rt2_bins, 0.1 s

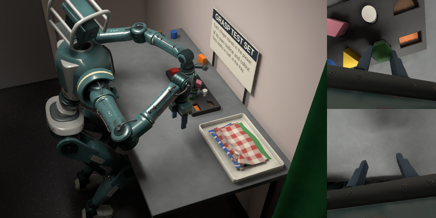R 336 -438 164, -1 2 -100, 17 -99 -2, 65. L 514 -158 60, 14 -9 -99, -50 -87 1, 39. Base. Camera -117 -1516 1247, 25 71 -66, 94 -33 0

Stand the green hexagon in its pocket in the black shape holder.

0 128 128 128 128 128 128 105 128 128 127 128 128 128 188 128 128 128
